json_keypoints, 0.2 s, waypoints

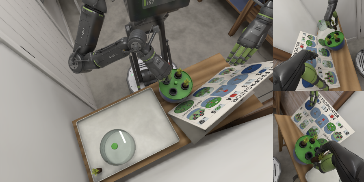R 347 -71 153, -1 0 -100, 76 65 0, 18, tips 15 28 125, 24 61 125, 7 62 125, -10 41 61, -22 40 55. L 363 249 218, 1 1 -100, -60 80 0, 96, tips 15 12 123, 21 -106 124, 4 -106 125, -13 -107 122, -28 -104 102. Base. Camera 654 -213 811, -38 2 -93, 27 96 -9
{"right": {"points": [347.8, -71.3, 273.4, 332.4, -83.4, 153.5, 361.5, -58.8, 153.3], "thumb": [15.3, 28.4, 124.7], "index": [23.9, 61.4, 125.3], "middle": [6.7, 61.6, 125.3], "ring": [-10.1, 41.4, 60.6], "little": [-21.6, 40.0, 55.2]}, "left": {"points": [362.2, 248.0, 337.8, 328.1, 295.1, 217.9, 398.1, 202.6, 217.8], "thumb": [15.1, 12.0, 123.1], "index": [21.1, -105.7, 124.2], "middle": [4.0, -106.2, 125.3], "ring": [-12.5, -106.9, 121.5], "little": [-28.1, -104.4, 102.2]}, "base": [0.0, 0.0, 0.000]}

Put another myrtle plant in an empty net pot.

{"right": {"points": [351.4, -45.0, 269.7, 342.7, -52.3, 149.7, 359.6, -36.3, 149.7], "thumb": [15.3, 34.1, 123.5], "index": [23.4, 59.0, 124.6], "middle": [6.6, 59.0, 124.4], "ring": [-10.2, 41.6, 60.3], "little": [-21.2, 39.9, 55.2]}, "left": {"points": [362.0, 248.6, 337.8, 327.9, 295.5, 217.8, 397.9, 203.0, 217.8]}, "base": [-0.1, -0.1, 0.000]}
